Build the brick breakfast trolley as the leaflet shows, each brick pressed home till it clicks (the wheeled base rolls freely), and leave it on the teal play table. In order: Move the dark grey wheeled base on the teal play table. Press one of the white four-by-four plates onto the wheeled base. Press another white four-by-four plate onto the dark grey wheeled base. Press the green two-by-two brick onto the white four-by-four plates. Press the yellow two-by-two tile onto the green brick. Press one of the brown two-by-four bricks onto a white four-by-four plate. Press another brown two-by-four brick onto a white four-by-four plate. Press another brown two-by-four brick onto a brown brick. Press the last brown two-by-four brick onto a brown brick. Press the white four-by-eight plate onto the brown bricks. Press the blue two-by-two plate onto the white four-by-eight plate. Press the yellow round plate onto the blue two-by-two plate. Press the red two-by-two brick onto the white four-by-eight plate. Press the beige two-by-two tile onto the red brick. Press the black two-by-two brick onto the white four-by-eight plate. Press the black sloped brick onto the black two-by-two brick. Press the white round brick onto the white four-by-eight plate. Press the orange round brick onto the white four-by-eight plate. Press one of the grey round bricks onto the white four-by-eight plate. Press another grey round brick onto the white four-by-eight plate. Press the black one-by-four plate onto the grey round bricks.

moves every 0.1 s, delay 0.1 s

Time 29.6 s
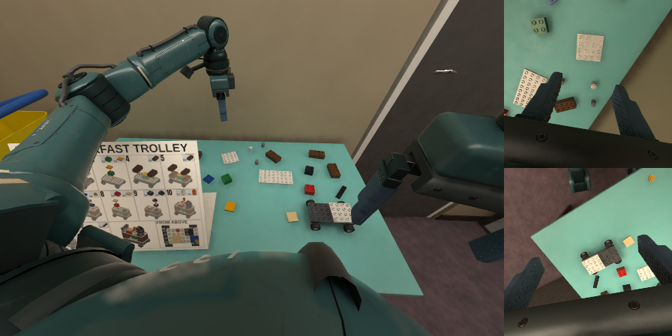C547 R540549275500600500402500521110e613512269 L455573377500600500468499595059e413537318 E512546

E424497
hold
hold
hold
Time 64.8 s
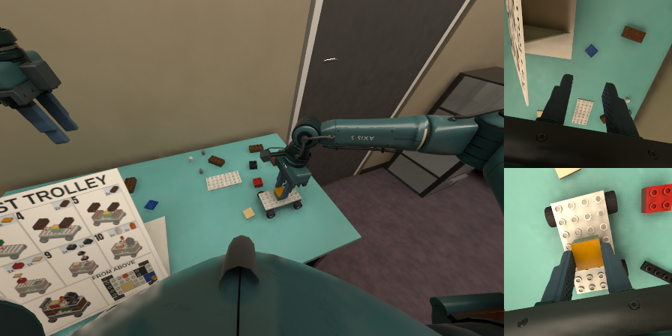C546 R522611331483598494467500594031e598540304 L407549321500600500466500594035e373514258 E497546

hold
hold
R501504500
R501501500500500500510
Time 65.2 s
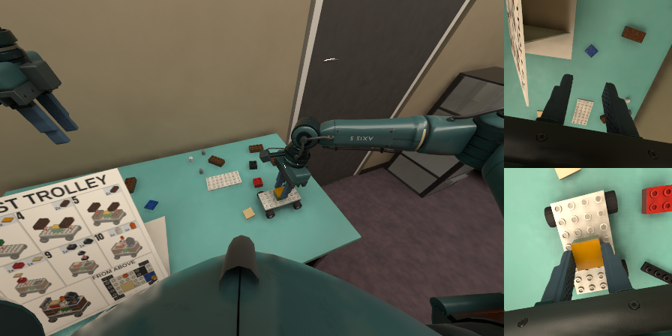C546 R522611331483598494467500594031e598540304 L407549321500600500466500594035e373514258 E497546

R501500500500500500504
hold
hold
R500499500
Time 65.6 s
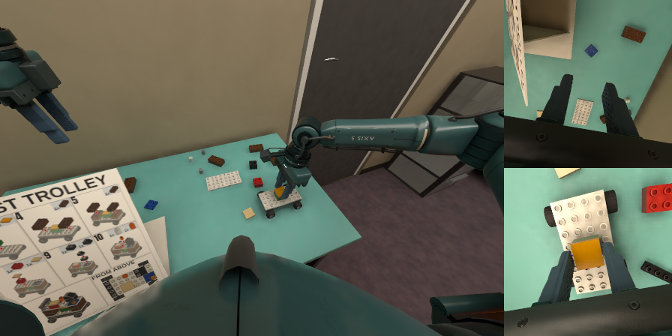C546 R522610331483598494467500594035e598540303 L407549321500600500466500594035e373514257 E497546

hold
hold
hold
R500493500 L496511505500500500540
R500484499 L492523510500501500540
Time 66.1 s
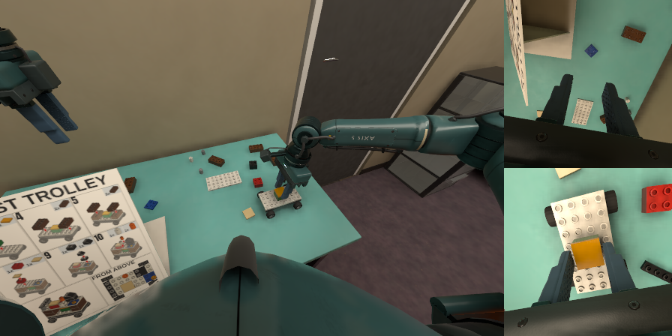C546 R522609330483598494467500594035e599540303 L407550321500600500466500594036e373515258 E497546

R501473492500500498500 L487535514500501500540
R501465483501500497500 L485542518500501500533
R502461474501500497500e507476493 L484546519500502500500e499512507
R503461469501500497500 L484547520e501508508
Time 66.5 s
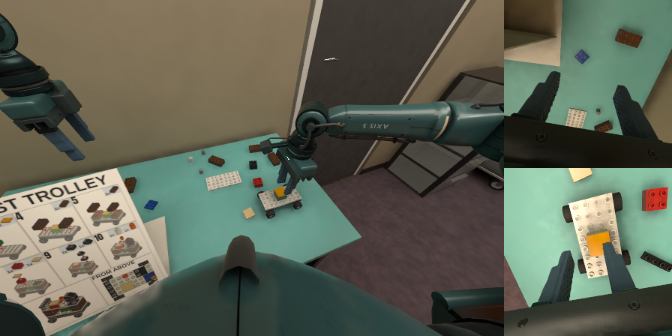C546 R523598326486599495467500594035e600535302 L402565327500600499468501595068e372519259 E497546

R503460467501500497500 L484547520501502500500
R503460467501500496500 L483548521501502500500
R503461467501500496500 L483548521501502500500
R503461466500500497500 L483548521
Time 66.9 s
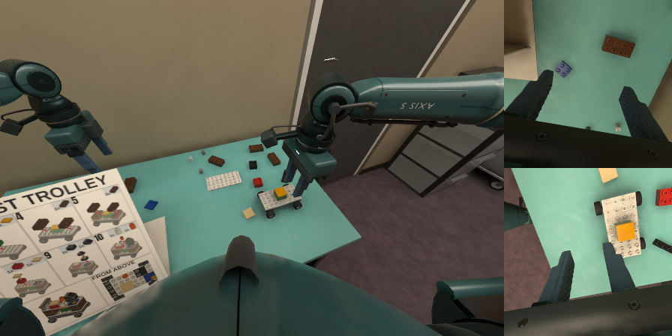C546 R524581312491600497467499594035e603525299 L394585336500600500470500595078e373524264 E497546

R503461466500500497500 L484546520500502500500
R503461467500500496500e498473492 L485545519e510512520
R502462467501500496500 L487540517501501500500
R502463468501500497500 L490533514501501500500
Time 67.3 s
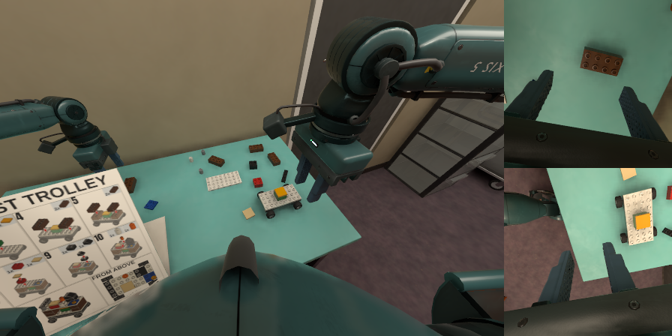C546 R526564298496600499467500594035e603515295 L388604344500600499472501596078e376530272 E497546

R502467472500500497500 L494526509501501500500
R502473477 L498519504
R501480483500500498500 L500510501
R501486488
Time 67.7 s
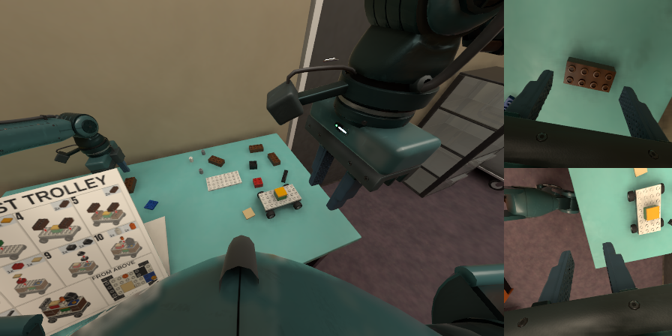C546 R527551286500600500467499595035e602504291 L385615347500600500473500596078e379535277 E497546

R500492494 L500500500
hold
hold
hold
L501507501
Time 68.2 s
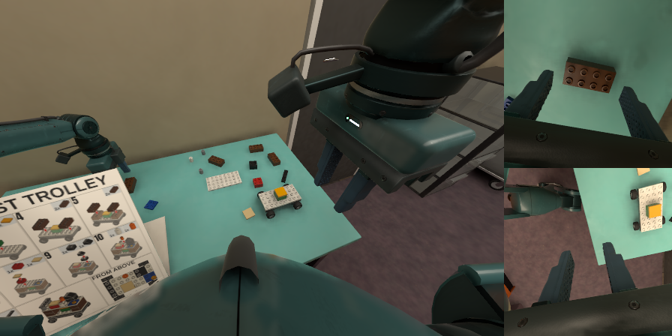C546 R527549284500600500467500595035e601503291 L385615347500600500473500596078e379535277 E497546

L501514501
L501517500
L501515500
L500512500
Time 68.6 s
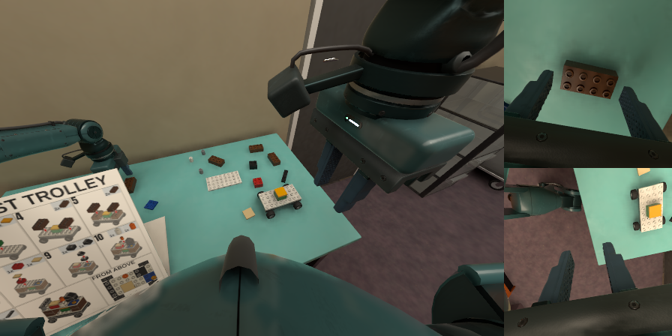C546 R527549284500600500467500595035e601503291 L386620347500600500473500596078e380538278 E497546

L500508501
hold
hold
L500500500500500500460
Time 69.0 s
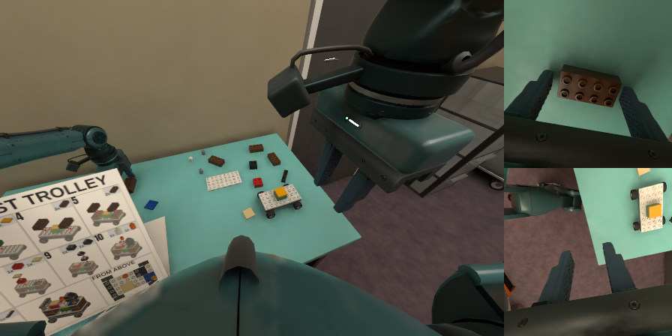C546 R527549284500600500467500595035e601503291 L386623348500600500473500596078e380539279 E497546

L500500500500500500460
L500500500500500500460
L500500499500500500460
L500500499500500500490
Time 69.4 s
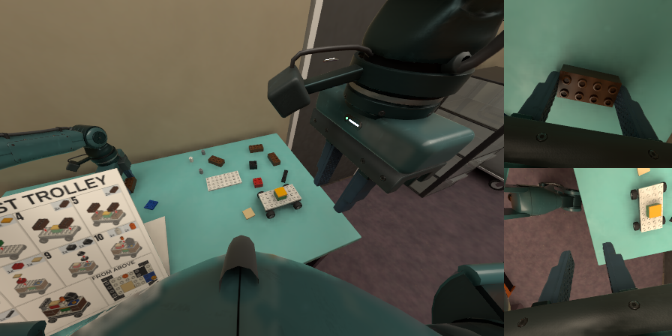C546 R527549284500600500467500595035e601503291 L386623348500600500473500596063e380539279 E497546

L500500500500500500490
L500500501500500500490
L500500500
hold
hold
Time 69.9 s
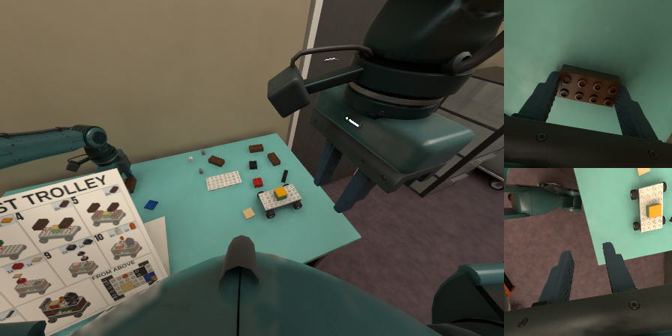C546 R527549284500600500467500595035e601503291 L386623347500600500473500596062e380539279 E497546

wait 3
L500488500e500491500
L501474500
L507461500
L515457499500499500500
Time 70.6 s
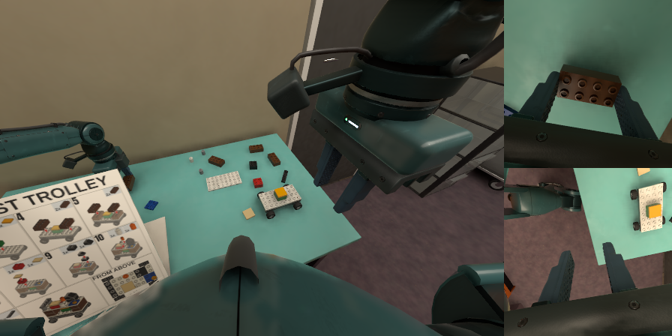C546 R527549284500600500467500595035e601503291 L386616347500600500473500596062e379534277 E497546

L529462498
L542473497e504484502
R500500500 L551485496e509487510
L554493495499499500500e511490512
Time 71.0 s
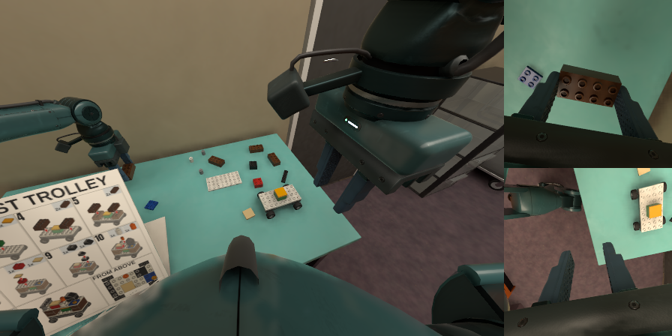C546 R527549284500600500467500595035e601503291 L400602347500600501472499596062e380527277 E497546

L554497495
L554499495
L555500495500499499500
L555501495e521495521
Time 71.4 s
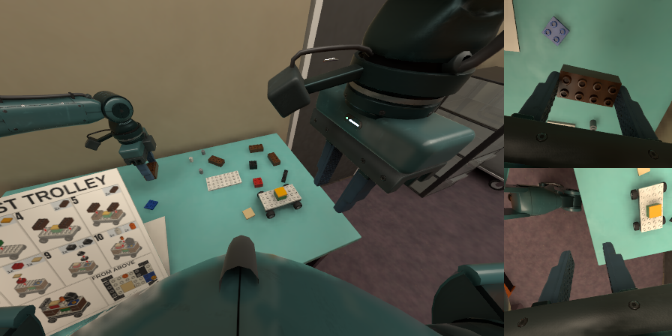C546 R527549284500600500467500595035e601503291 L423600344499600500471500596062e386525284 E497546

L554501495e525492522
L555500496500499500500
L555500495
L554500495
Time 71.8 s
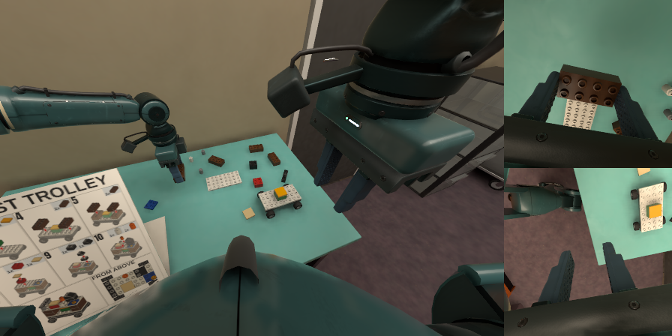C546 R527549284500600500467500595035e601503291 L444600343499600500470500595062e394523292 E497546

L554500496e534498521
L554500496500499499500e537497520
L554499495e538499518
L554500495e539501516
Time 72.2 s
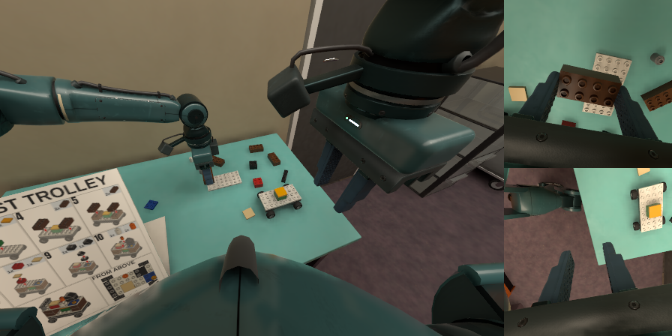C546 R527549284500600500467500595035e601503291 L467601341499600500469500595062e409522301 E497546

L554500496500499500500e541502514
L555500496e544503512
L555500495e546504510
L555500495e546506507
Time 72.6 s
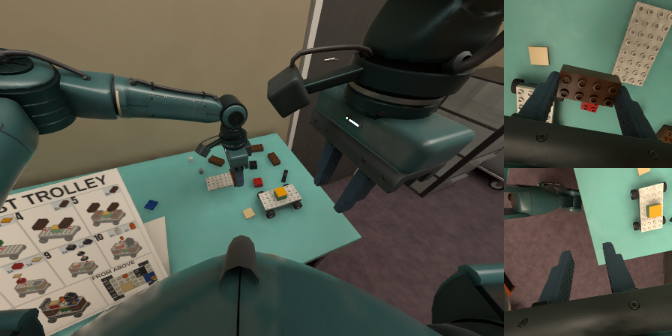C546 R527549284500600500467500595035e601503291 L493600339499600500468500595062e432523308 E497546

L554500495500499499500e547506504
L554501496e548508501
L553502496e550509498
L551506496501499500500
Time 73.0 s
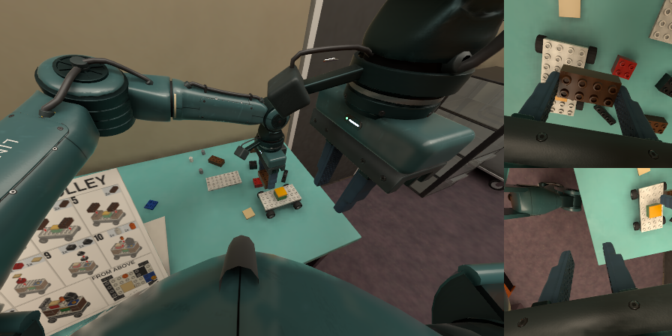C546 R527549284500600500467500595035e601503291 L516601337500600499467501594062e453527308 E497546

L543512496
L532517497
L518518499
L507517500
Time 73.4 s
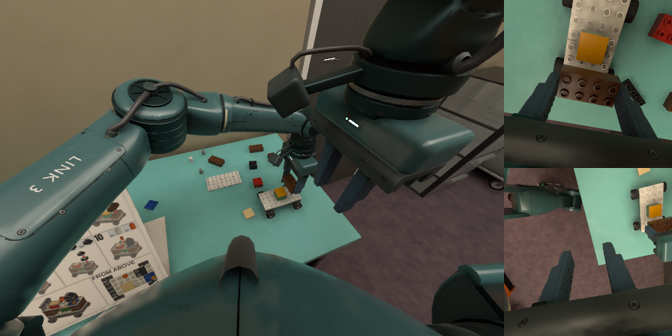C546 R527549284500600500467500595035e601503291 L533606335499600500466500594062e467534306 E497546

L501511500
hold
hold
hold
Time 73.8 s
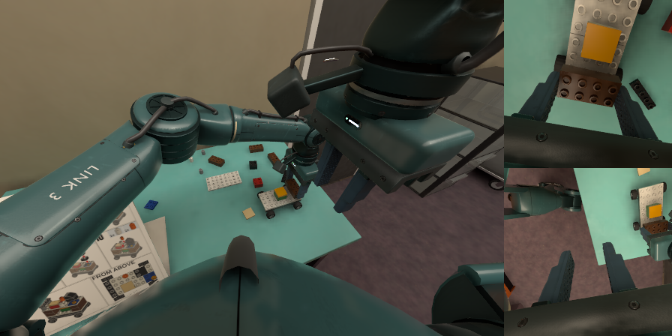C546 R527549284500600500467500595035e601503291 L534610335500600500466500594062e468536306 E497546

L500503501
L501505501
L501504501
hold
hold
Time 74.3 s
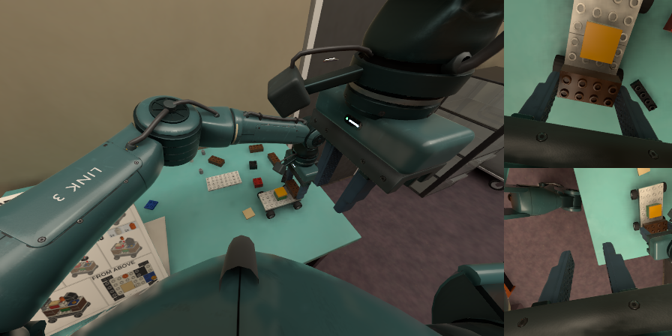C546 R527549284500600500467500595035e601503291 L534611336500600500466500594062e468537305 E497546

hold
hold
L500500499
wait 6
L500502500
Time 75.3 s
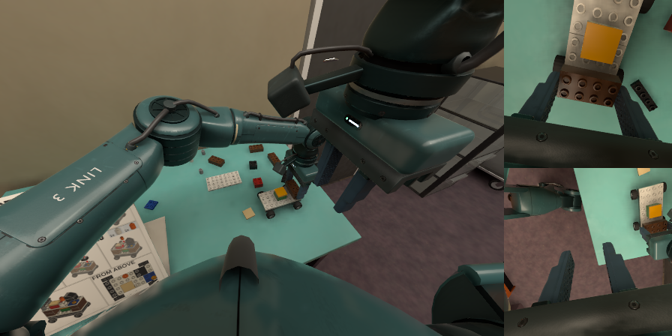C546 R527549284500600500467500595035e601503291 L534612335500600500466500594062e468537305 E497546

L500505500
L500507500
L500507500
L500509500
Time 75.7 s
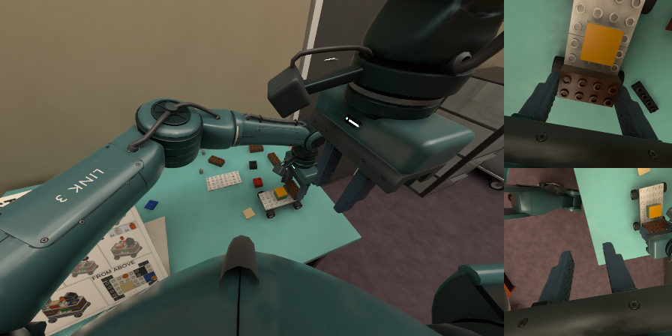C546 R527549284500600500467500595035e601503291 L534613336500600500466500594062e469538305 E497546

L500512500
L499514499
L499515499e502504499
hold
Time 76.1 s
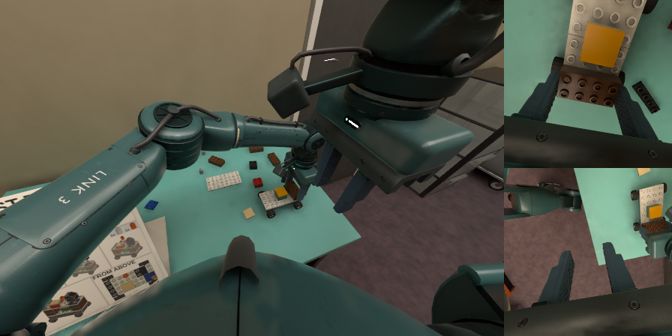C546 R527549284500600500467500595035e601503291 L534614336500600500466500594063e469538306 E497546

hold
hold
L498513499
hold
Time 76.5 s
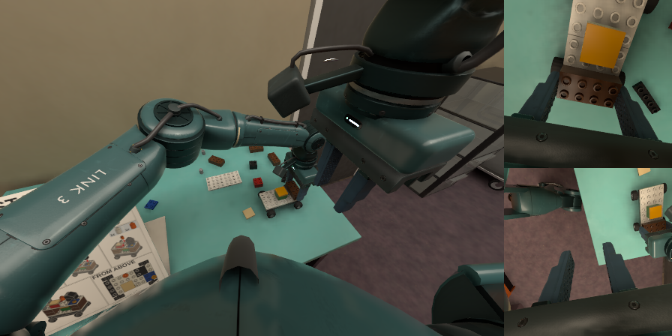C546 R527549284500600500467500595035e601503291 L534614336500600501466499594062e469538306 E497546

L498512499
L498506499
L498501499500500501510
L499499499500500500505
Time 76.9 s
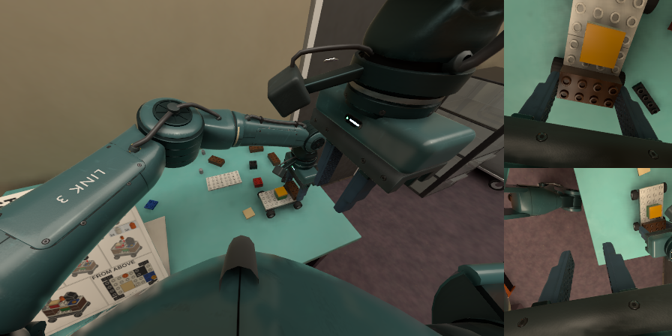C546 R527549284500600500467500595035e601503291 L534614336500600501466499594067e469537305 E497546

hold
hold
hold
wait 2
L500487500
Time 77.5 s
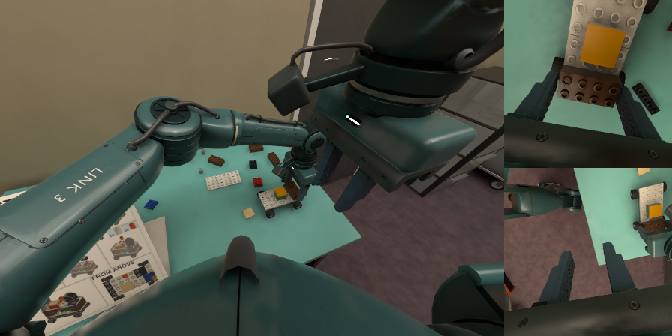C546 R527549284500600500467500595035e601503291 L534613335500600501466500594067e468537305 E497546

L498473500
L489462499
L478459497e472468504
L467460495
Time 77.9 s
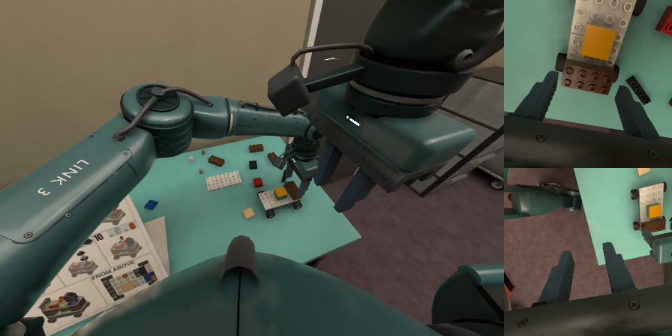C546 R527549284500600500467500595035e601503291 L531601335500600501466499594067e461528307 E497546

L461463494
L458466493
L457467493e456475496
L456468493e457477493
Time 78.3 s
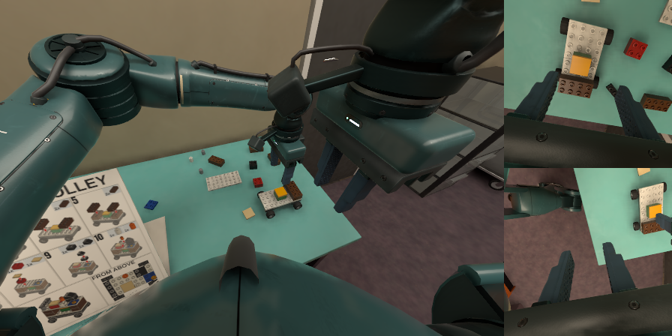C546 R527549284500600500467500595035e601503291 L514586332501600501466499594067e442516306 E497546

L457468493e458479490
L456468493e458483488
L456468493499499501500e459484485
L456468493e461486483
